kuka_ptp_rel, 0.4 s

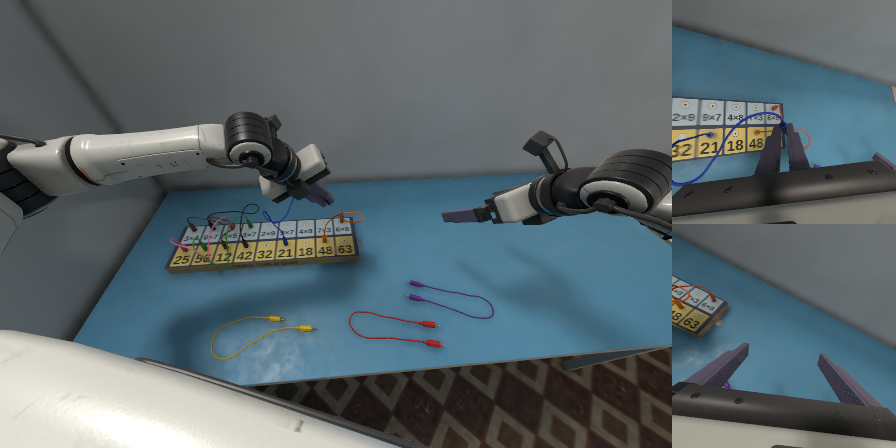R joints 80 56 -81 109 -119 58 -158, 594 -201 227, 61 24 -76, 54 -82 18, 128. L joints 83 52 -86 114 -115 62 -84, 546 146 215, 51 -28 -82, 35 -80 49, 12. Torso joints 372. Base. Head 14 48. Camera 146 19 589, 65 16 -74, 24 -97 0

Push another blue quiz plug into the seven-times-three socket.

L: PTP_REL {A1 -2.98, A2 -7.25, A3 -10.19, A4 -6.65, A5 -25.48, A6 0.81, A7 -11.64}
L: GRIP(0.0)
